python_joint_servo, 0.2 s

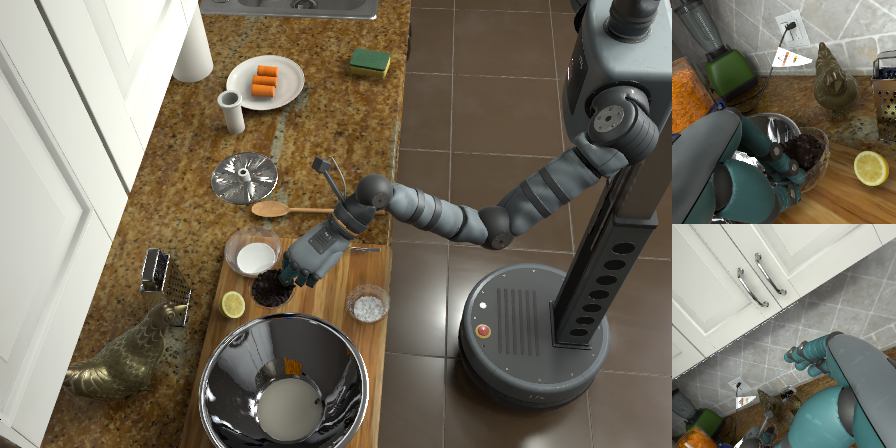R joints 110 39 -34 132 -106 89 -44, 315 -3 1488, 29 93 -23, 96 -26 12, 96, tips 15 -12 123, 21 106 124, 4 106 125, -13 107 122, -28 104 102. L joints 46 21 3 78 -11 -75 45, 619 408 1101, 39 7 -92, -55 -78 -29, 0, tips 14 -36 125, 26 -47 125, 7 -51 126, -10 -43 56, -22 -42 51. Torso joints 835. Camera 418 1030 2169, 10 -57 -82, -99 -11 -4
right.servo_j([1.928, 0.686, -0.600, 2.300, -1.843, 1.549, -0.765])
right.gripper.move(0.096)
right.move_thumb(0.015, -0.012, 0.123)
right.move_index(0.021, 0.106, 0.124)
right.move_middle(0.004, 0.106, 0.125)
right.move_ring(-0.013, 0.107, 0.122)
right.move_little(-0.028, 0.104, 0.102)
left.servo_j([0.800, 0.375, 0.045, 1.366, -0.188, -1.309, 0.782])
left.gripper.move(0.000)
left.move_thumb(0.014, -0.036, 0.125)
left.move_index(0.026, -0.047, 0.125)
left.move_middle(0.007, -0.051, 0.126)
left.move_ring(-0.010, -0.043, 0.056)
left.move_little(-0.022, -0.042, 0.051)
torso.move(0.835)

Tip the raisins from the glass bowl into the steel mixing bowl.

right.servo_j([1.928, 0.686, -0.600, 2.300, -1.843, 1.548, -0.764])
left.servo_j([0.704, 0.498, 0.158, 1.447, 0.009, -1.263, 0.624])
left.move_thumb(0.019, -0.068, 0.110)
left.move_index(0.019, -0.035, 0.119)
left.move_middle(0.004, -0.036, 0.117)
left.move_ring(-0.010, -0.044, 0.055)
left.move_little(-0.021, -0.041, 0.052)
